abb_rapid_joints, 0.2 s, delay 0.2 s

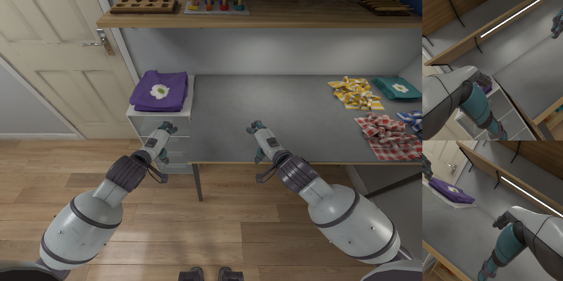R joints 10 45 -23 134 -4 -49 46, 555 -181 906, 46 10 -88, 86 17 47, 119, tips 21 -14 152, 30 125 155, 6 131 155. L joints 6 35 -16 133 2 -49 32, 556 176 899, 46 -10 -88, -87 18 -47, 119, tips 21 14 152, 30 -130 153, 6 -131 155. Torso joints 522. Base. Head 0 54. Camera 157 0 1486, 58 0 -81, 0 -100 0
T_ROB_R: MoveAbsJ [10.0,44.6,-23.5,133.9,-4.2,-49.4,45.8], vmax, fine, tool0;
T_ROB_R: g_MoveTo 119.0;
T_ROB_R: Set_thumb [21.5,-13.9,151.8];
T_ROB_R: Set_index [30.0,124.7,155.1];
T_ROB_R: Set_middle [6.1,130.7,154.7];
T_ROB_L: MoveAbsJ [6.2,35.3,-16.5,133.1,1.5,-48.7,31.9], vmax, fine, tool0;
T_ROB_L: g_MoveTo 119.0;
T_ROB_L: Set_thumb [21.2,13.8,151.7];
T_ROB_L: Set_index [30.2,-129.9,153.4];
T_ROB_L: Set_middle [6.2,-130.8,154.9];
Set_torso [521.9];
Set_base [0.0,0.0,0.0];
Set_head [0.0,54.3];

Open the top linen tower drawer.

T_ROB_R: MoveAbsJ [10.0,44.5,-23.5,133.9,-4.3,-49.4,45.7], vmax, fine, tool0;
T_ROB_R: Set_thumb [21.9,-13.7,151.7];
T_ROB_R: Set_index [30.3,129.6,154.1];
T_ROB_R: Set_middle [6.1,130.5,154.7];
T_ROB_L: MoveAbsJ [4.7,35.0,-14.5,130.9,0.0,-43.8,32.4], vmax, fine, tool0;
T_ROB_L: g_MoveTo 110.6;
T_ROB_L: Set_thumb [21.2,4.3,152.7];
T_ROB_L: Set_index [30.2,-121.9,154.4];
T_ROB_L: Set_middle [6.2,-125.8,153.9];
Set_base [0.1,0.2,0.0];
Set_head [0.0,54.2];
